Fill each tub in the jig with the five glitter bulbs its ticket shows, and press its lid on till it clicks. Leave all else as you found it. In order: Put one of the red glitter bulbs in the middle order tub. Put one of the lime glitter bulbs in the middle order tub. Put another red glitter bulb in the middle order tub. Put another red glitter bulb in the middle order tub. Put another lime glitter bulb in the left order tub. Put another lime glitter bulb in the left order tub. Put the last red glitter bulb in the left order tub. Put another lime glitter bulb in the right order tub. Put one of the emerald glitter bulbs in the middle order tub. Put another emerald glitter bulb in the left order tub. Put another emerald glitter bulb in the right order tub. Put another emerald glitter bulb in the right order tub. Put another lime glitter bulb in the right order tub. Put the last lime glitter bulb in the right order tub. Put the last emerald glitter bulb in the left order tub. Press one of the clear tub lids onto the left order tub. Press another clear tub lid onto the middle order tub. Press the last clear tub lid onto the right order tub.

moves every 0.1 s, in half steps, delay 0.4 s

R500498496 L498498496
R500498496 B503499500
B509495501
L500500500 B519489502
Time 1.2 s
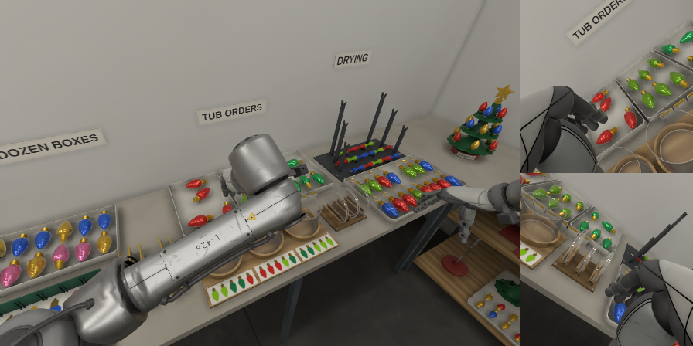C538 R624624356500600500458500591104t509490633i525612635m507613635r489613631e692542276 L492605350500600500542500409104t509510633i525388635m506387635r489387631e442582267

B529483503
B538478503
B545474504
B551471504
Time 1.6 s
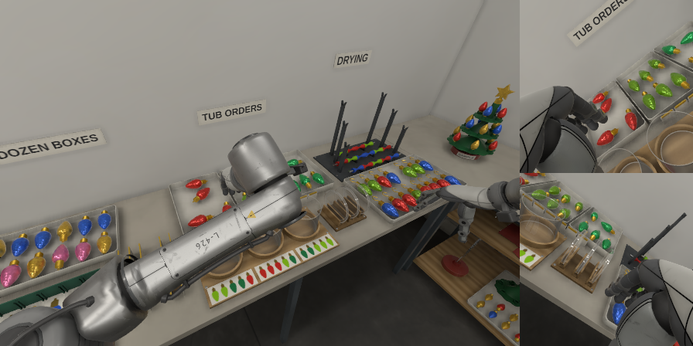C538 R623624358500600500458500591104t509490633i525612635m507613635r489613631e692542278 L492604352500600500542500409104t509510633i525388635m506387635r489387631e442582268

B556469505
B558467505
B559467505
B558467505
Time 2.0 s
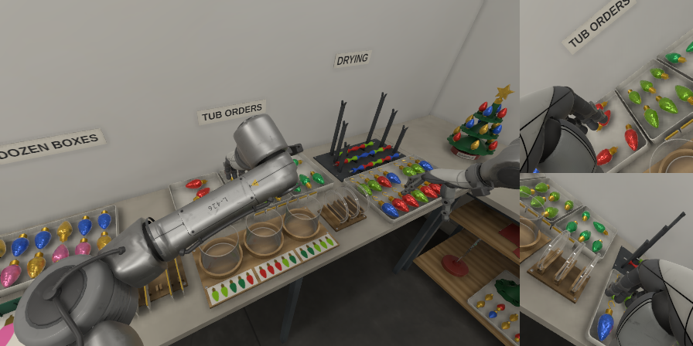C538 R624624378500600500457500590104t509490633i525612635m507613635r489613631e693542296 L492605371500600500543500410104t509510633i525388635m506387635r489387631e444582284

B555469505
B551471505
B545475504
B537479503
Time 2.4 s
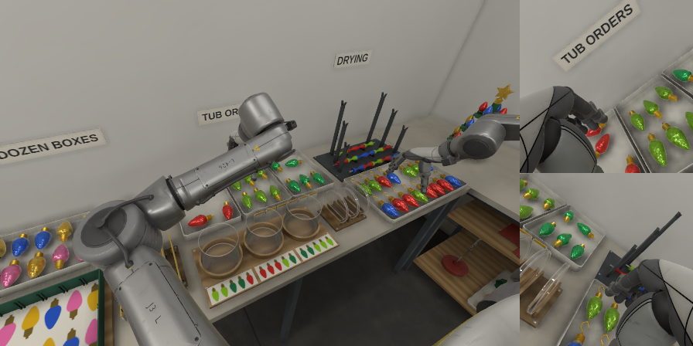C538 R623624406500600500456500590104t509490633i525612635m507613635r489613631e693542324 L492605397500600500545500410104t509510633i525388635m506387635r489387631e444582309

B528484502
B519489502
B509494501
hold
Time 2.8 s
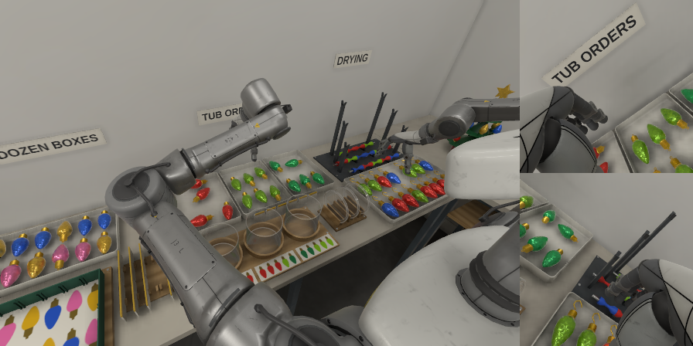C538 R622625430500600500454500589104t509490633i525612635m507613635r489613631e693541350 L491605419500600499546499411104t509510633i525388635m506387635r489387631e445582331

hold
hold
hold
hold
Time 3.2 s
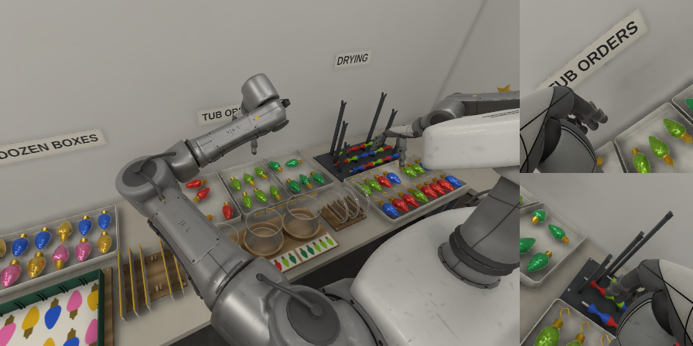C538 R622624438500600500454500589104t509490633i525612635m507613635r489613631e693541360 L491605427500600499546499411104t509510633i525388635m506387635r489387631e445582340

hold
hold
hold
hold
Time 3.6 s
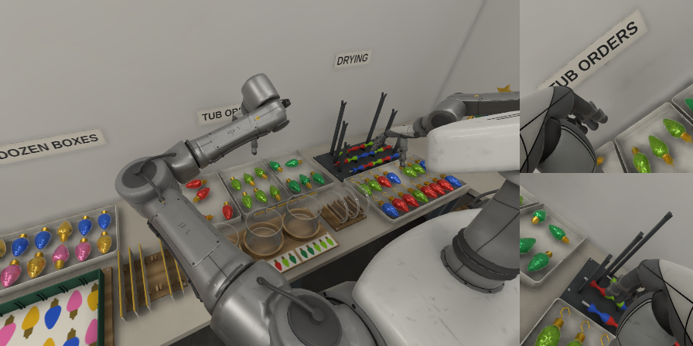C538 R622624437500600500454500589104t509490633i525612635m507613635r489613631e694542361 L491605426500600500546500411104t509510633i525388635m506387635r489387631e445582341

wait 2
Li498500500m499513500r500505501
Li495500500m498542489r499529498
Li493500500m499561463r499563474
Li494500500m501550448r501563447
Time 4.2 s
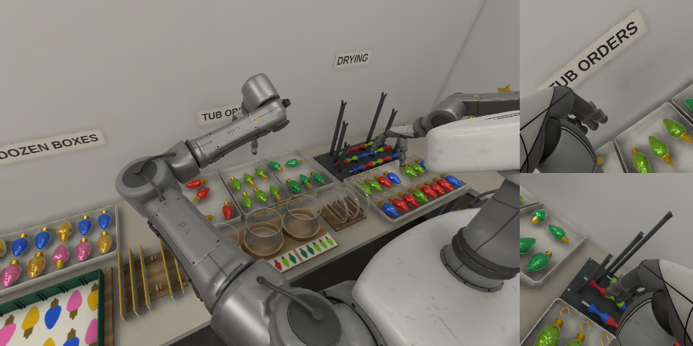C538 R622624437500600500454500589104t509490633i525612635m507613635r489613631e694542361 L491605426500600500546500411104t509510633i525388635m506387635r489387631e445582341

Li496500500m502524457r504537446
Lm501505479r503510467
Lm501501494
Lr500500495
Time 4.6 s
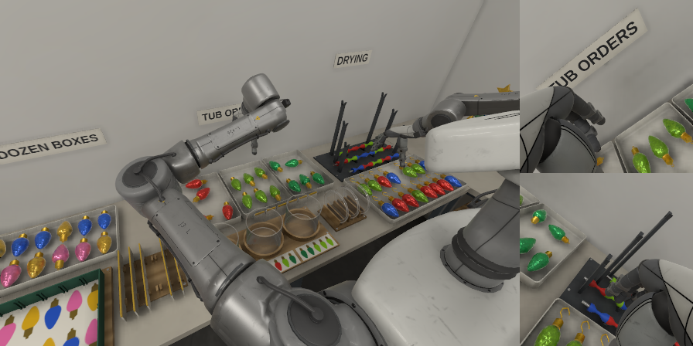C538 R622624437500600500454500589104t509490633i525612635m507613635r489613631e694542361 L491605426500600500546500411080t509510633i519388635m505440613r483436620e445582341

R500496498498504504500 L498502498502504504500t501495501i500503501m500500499
R504492502494512510500 L496516504504514510500t501492501i500506501
R508486508488524520500 L492530508506526520500t502489500i500509500
R510480514481534530500 L488544512509540528500t502490500i500510500
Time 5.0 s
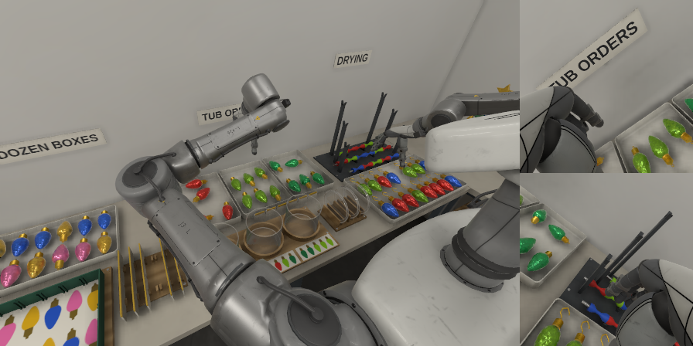C538 R622624437500600500454500589104t509490633i525612635m507613635r489613631e694542361 L491605426500600500546500411073t509510633i517389635m507453581r490457575e445582341

R514472518479542538500 L486554512511552532500t502490500i500509500
R518466522479550546500 L482560508511560534500t502490500i500510500
R520460522479554550500 L478562502509568534500t502489500i500511500
R520458520481556552500 L474562493505572530500t500499500i499500500e459526445
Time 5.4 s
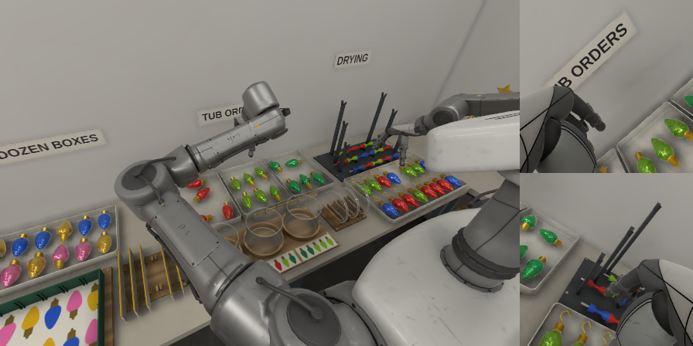C538 R623623439490599494465502594104t509490633i525612635m507613635r489613631e694542360 L490609428490599503534506406059t510500634i517398636m507453580r489457572e444584340

R522458516483556552500 L472558485501574526500t501484499i501515499m500500498r500500498e457510439
R522458512487558552500 L470552477496572522500t500499500i500502500m500501500r500500499e461498439
R524460508489558552500 L469546471494570518500t500497500m500500501
R524460508491558552500 L471538467490564514500i499497500m500500501r500500501
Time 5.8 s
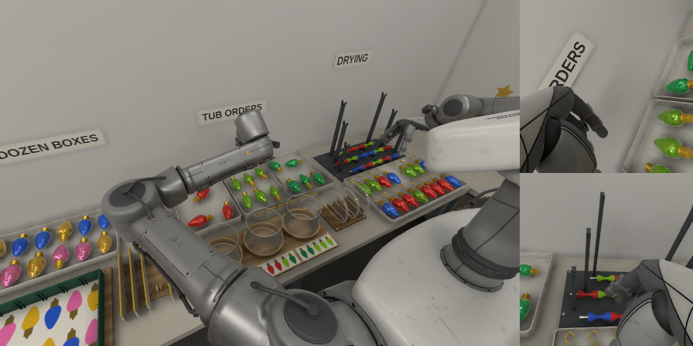C538 R625615443455589489497511599104t509490633i525612635m507613635r489613631e696542356 L485621430471594518488515402040t512488634i517410636m507453580r489457572e438591333

R524466506493558554500 L473538463488556510500
R522470508495556554500 L473532461484550508500
R522472512495556554500 L473528459482544504500
R520476516495556554500 L473522457478540500500
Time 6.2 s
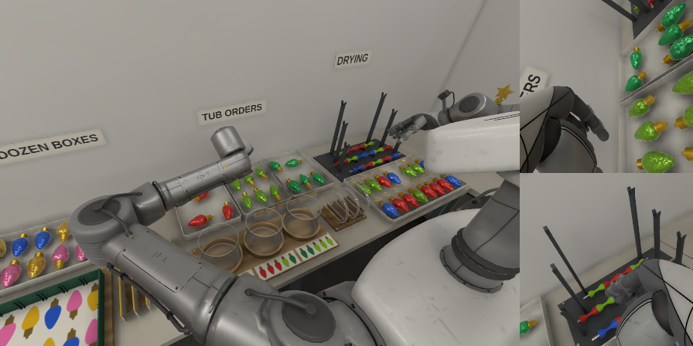C538 R628606447425565507530526592104t509490633i525612635m507613635r489613631e697540348 L480632427469590531440507420035t513484634i517413636m507453580r489457571e430591321

R518480522495554556500 L471520455474538493500
R515482528495552558500 L473516453470536485500
R511488534493552560500 L477516454468532475500
R503492540489550560500 L483516458469528463500
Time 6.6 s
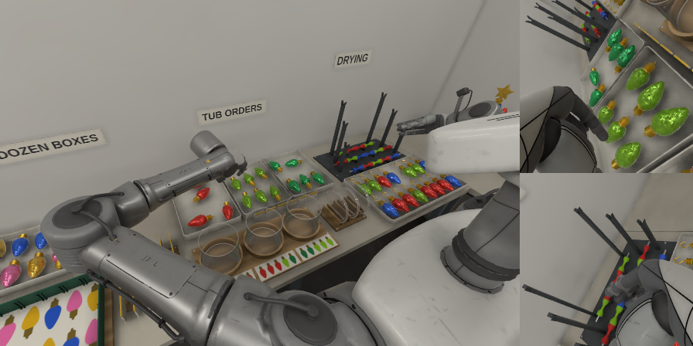C538 R633599451414534538551546573104t509490633i525612635m507613635r489613631e700541340 L474639419475592531417496445035t513485634i516414636m507453580r489457571e427585314

R495496544487546562500e505532556 L487516464473522459500
R487500548485544562500e505540566 L491512472481516462500
R479504548483542564500 L494506480489510472500
R471510541479538564500 L498502488494506484500
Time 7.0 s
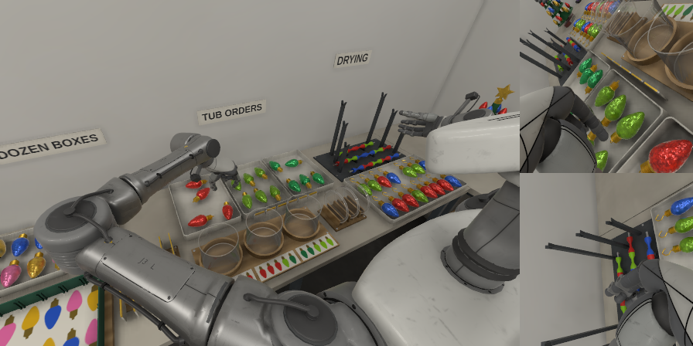C538 R636595459426503568549571551104t509490633i525612635m507613635r489613631e702545342 L470643410492598517405498468035t513485634i516414636m507453580r489457571e426584312

R463510537475536564500
R457510529469534563500 L500498496498500500500
R450508519465532563500
R446506507461530561500
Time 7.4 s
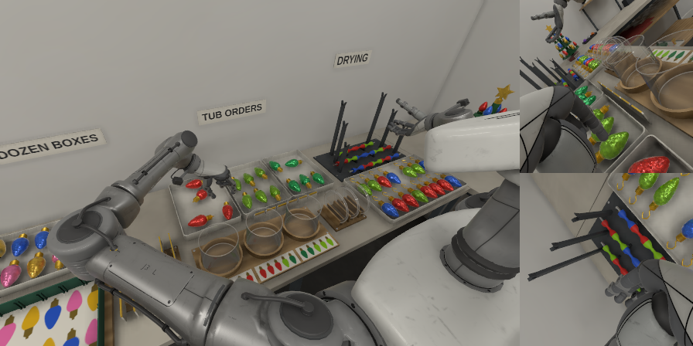C538 R635595471454485587524593529104t509490633i525612635m507613635r489613631e702552354 L469645405517598506404518477035t513485634i516414636m507453580r489457571e427592314

R444504495459528559500
R442502483455528557500
R445498471451528555500
R447494459447526551500
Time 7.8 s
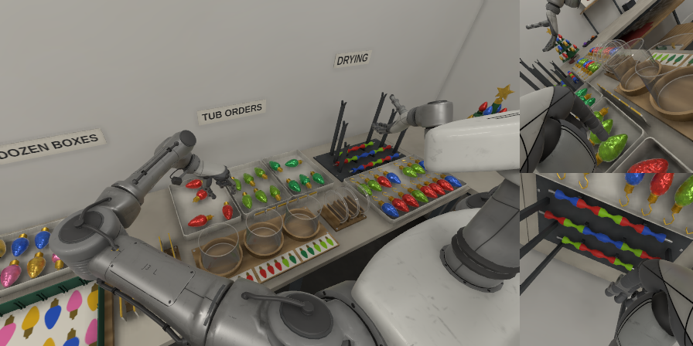C538 R627598477482492598484599505104t509490633i525612635m507613635r489613631e700558367 L469645404517598504404518477035t513485634i516414636m507453580r489457571e427592314

R451492451445526547500
R453490441441526545500
R455488437439528543500
R455486431437528541500
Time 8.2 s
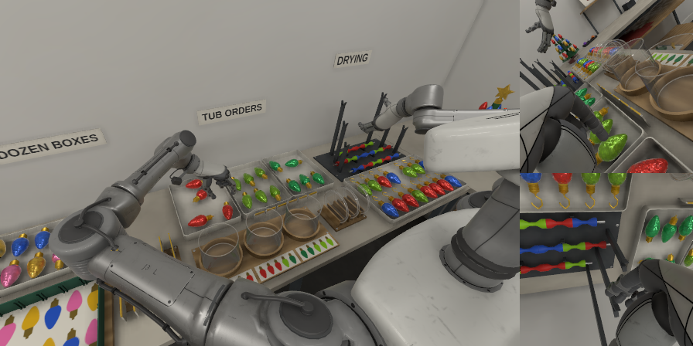C538 R616600473500521598445582482104t509490633i525612635m507613635r489613631e697562375 L469645404517598504404518477035t513485634i516414636m507453580r489457571e427592314

R457484431435528537500
R457482431435528535500
R455482433433528535500e484494520
R453480435431528533500
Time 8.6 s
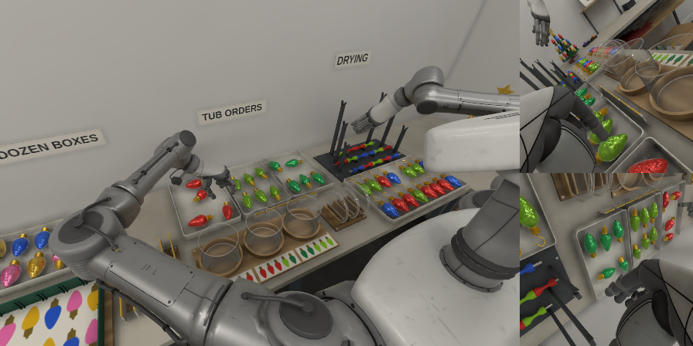C538 R607599461505559580419549468104t509490633i525612635m507613635r489613631e694561379 L469645404517598504404518477035t513485634i516414636m507453580r489457571e427592314

R455478439433526529500
R457478447440522525500 L500500498
R465478459448520521500
R473480469460514515500
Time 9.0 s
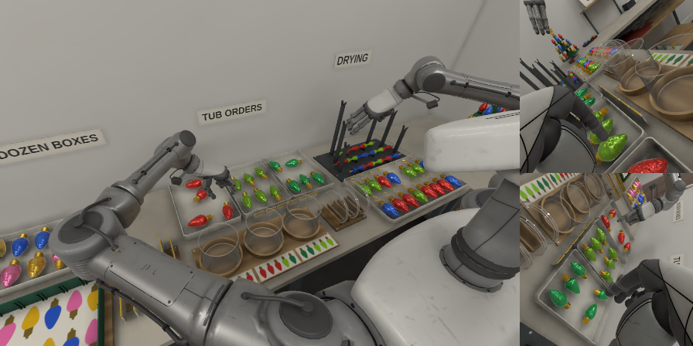C538 R597597445498589545405512472104t509490633i525612635m507613635r489613631e692560382 L469645404517598504404518477035t513485634i516414636m507453580r489457571e427592314

R480484478472510509500
R490490488486506506500
hold
hold
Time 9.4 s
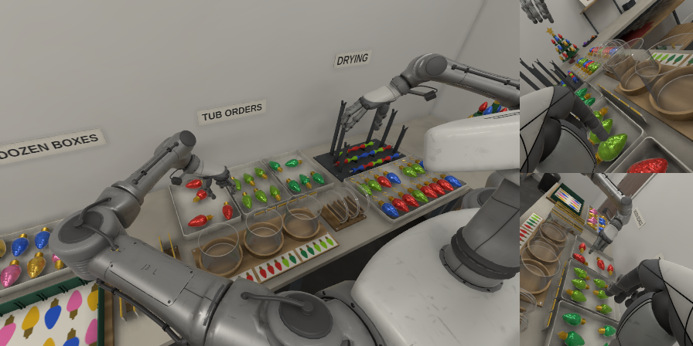C538 R588593434486599507402487487104t509490633i525612635m507613635r489613631e689560385 L469646404517598504404518477035t513485634i516414636m507453580r489457571e427592314

hold
hold
R500498496
L500498496
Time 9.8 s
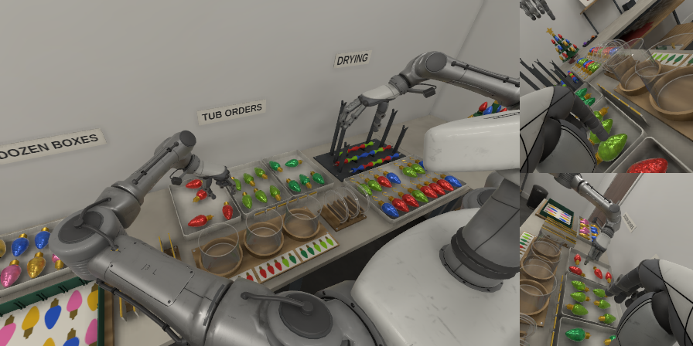C538 R586592432483599499402483492104t509490633i525612635m507613635r489613631e688560386 L469646404517598504404518477035t513485634i516414636m507453580r489457571e427592314

hold
R500498496
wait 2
L496516496504500486500
L494536494507498470500
L492564494509498464500
L494578496509500466500e512580502
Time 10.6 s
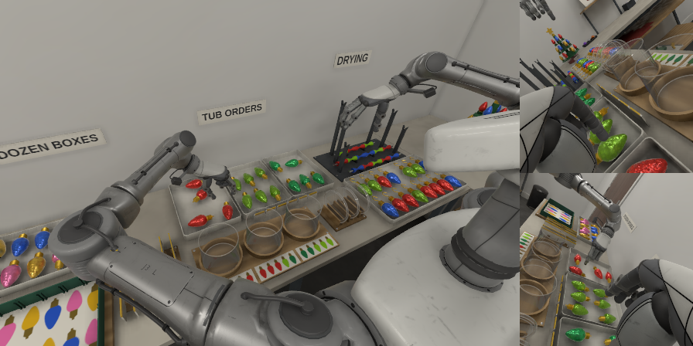C538 R586592431483599499402483492104t509490633i525612635m507613635r489613631e689560386 L469646404517598504404518477035t513485634i516414636m507453580r489457571e427592314

L498574496504500478500
L500556498502500490500
L502530498
hold
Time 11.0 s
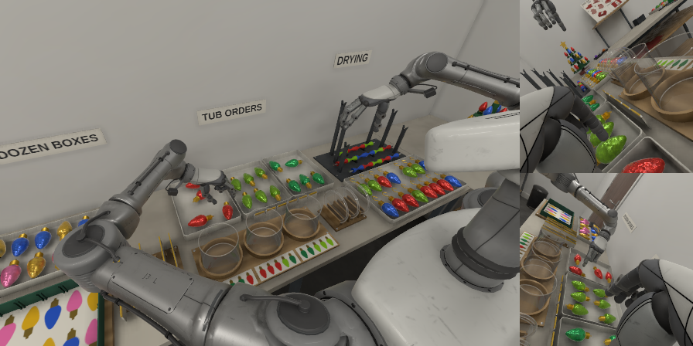C538 R586592431483599499402483492104t509490633i525612635m507613635r489613631e689560386 L469652404533594508409534478035t513485634i516414636m507453580r489457571e427602312

hold
hold
Lt500499500i500501500
Lt501495500i500505500
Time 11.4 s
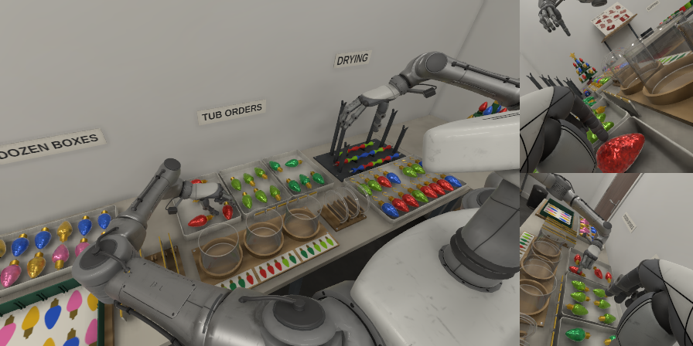C538 R586592431483599499402483492104t509490633i525612635m507613635r489613631e689560386 L469664404543590510413544479034t513484634i516414636m507453580r489457571e429611312

Lt501492500i500508500
Lt502489500i500511500
Lt500501500i501502500
Lt499500500i501505499m500500499r500500499
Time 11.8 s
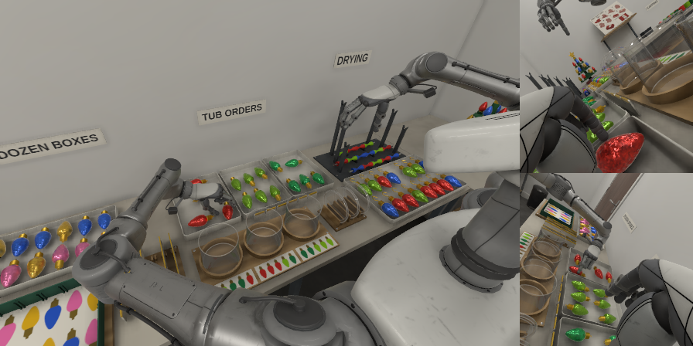C538 R586592431483599499402483492104t509490633i525612635m507613635r489613631e689560386 L469664404542590510412543479034t513484634i516414636m507453580r489457571e429611312

Lt499497499i501508498m500500496r500500497
Lt501487498i501515497
Lt501487498i501512498m500500496r500500497
Lt501487498m500500497r500500497
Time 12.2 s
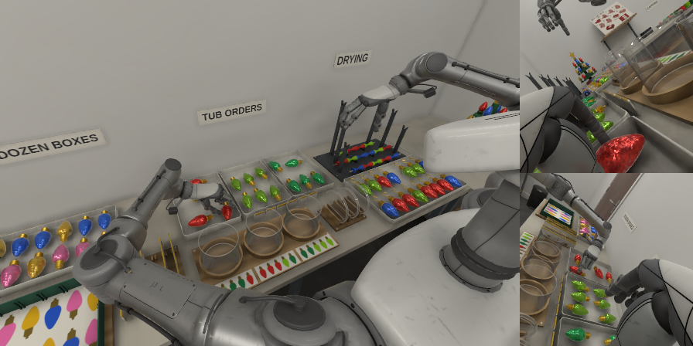C538 R586592431483599499402483492104t509490633i525612635m507613635r489613631e689560386 L469664404542590510412543479022t514475634i516421636m507453580r489457571e429611313

Lt501487498i501511498m500500497r500500497
Lt500488497m500500497r500500497
Lt500488497m500500497r500499497
Lt500488497m500500497r500499497
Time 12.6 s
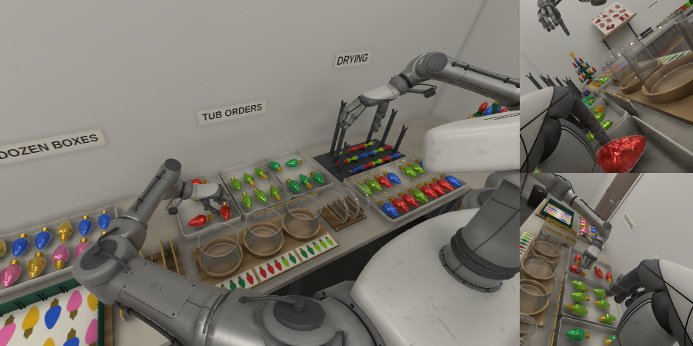C538 R586592431483599499402483492104t509490633i525612635m507613635r489613631e689560386 L469664404542590510412543479021t514476634i517425635m507453576r489456568e429611312

Lt500488498m500500497r500499497
L500496498t500488498m500500497r500499497
L500474498t500488498m500499498
L500444498t500488497m500499498r500499499
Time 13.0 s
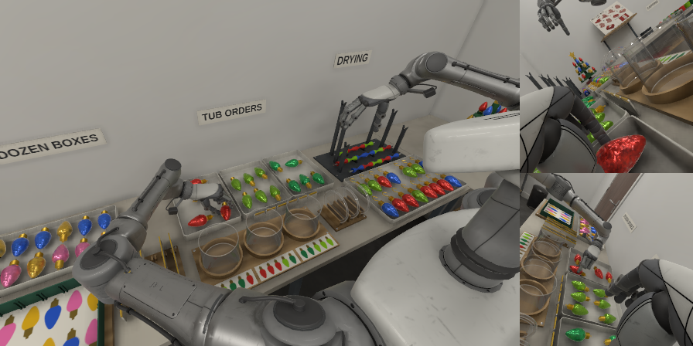C538 R586592431483599499402483492104t509490633i525612635m507613635r489613631e689560386 L469664404542590510412543479021t514476634i516425635m507453572r489456565e429611312

L502408496500498504500t500488497r500499499e486446492
L506384494498498510500t500488497m500499499e484424490
L524374480496496518500t500488498i502512497e482410482
L549382461494494522500t500488498e481406470
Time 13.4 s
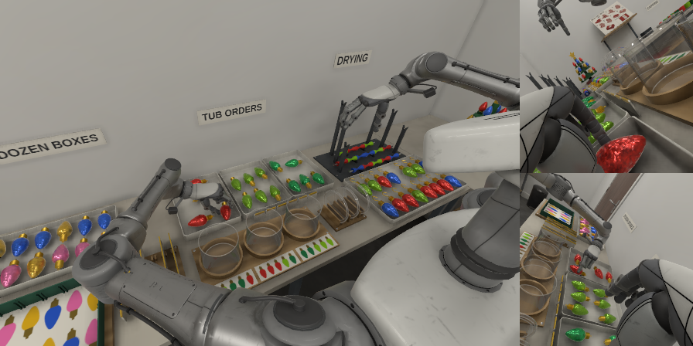C538 R586592431483599499402483492104t509490633i525612635m507613635r489613631e689560386 L469663404542590510413543479021t514476634i516425635m507453569r489455561e428611312

L575414437491492526500t500488498
L596450420491492528500t500487498
L608478410489492528500t500487498
L610488408491492528500t500487498e502434482
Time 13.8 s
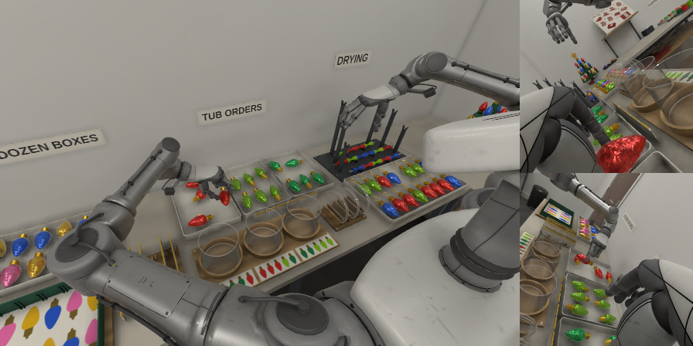C538 R586592431483599499402483492104t509490633i525612635m507613635r489613631e689560386 L471642402536593509410537477021t514476634i516425635m507451567r489454560e425596309

L602504418492492524500t500487497e508444500
L587522428494494520500t500487497e510462512
L557542451494496512500t500487497
L526556477t500487497
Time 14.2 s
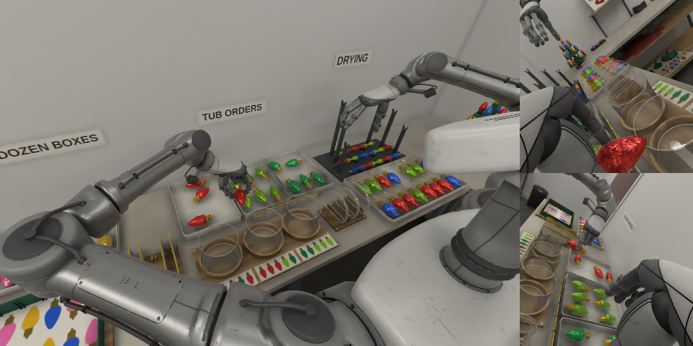C538 R586592431483599499402483492104t509490633i525612635m507613635r489613631e689560386 L488630387516599505406516469022t514476634i517426635m507451567r489454560e422579300

L506564492t500487498
L500564496t500487498
L498560498502500500500t500487498
L500560498t500487497
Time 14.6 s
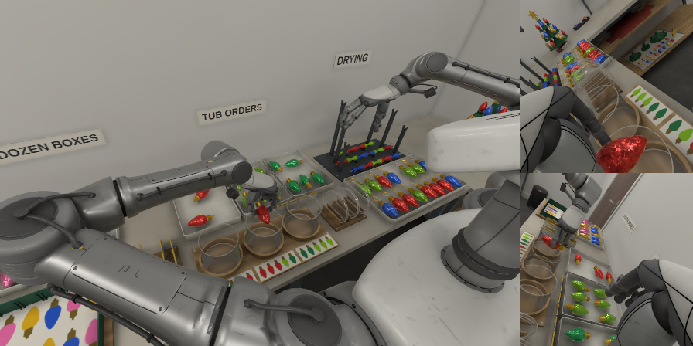C538 R587592431483599499402483492104t509490633i525612635m507613635r489613631e689560386 L505634373500600500406500465022t514476634i517425635m507451567r489454560e424571301

L502558498502500496500t500487497e496536502
L502558498504500490500t500487497e498540500
L500546500506500488500t500487497
L500534500506500488500t500487497
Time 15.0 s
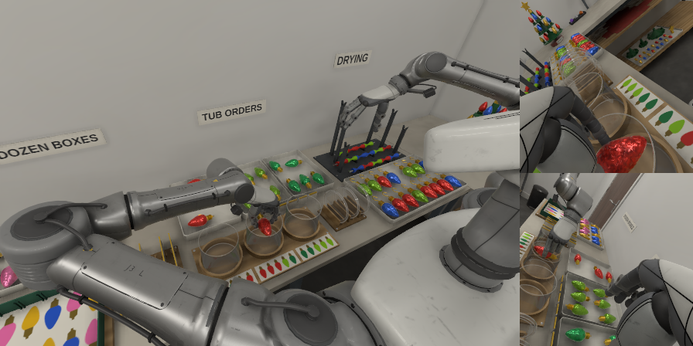C538 R586592431483599499402483492104t509490633i525612635m507613635r489613631e689560386 L506647373500600500407500464022t514476634i517425635m507451567r489454560e423579303

L500520498504500492500t500487497
Lt500487498
Lt500487498
L502498498t500487498
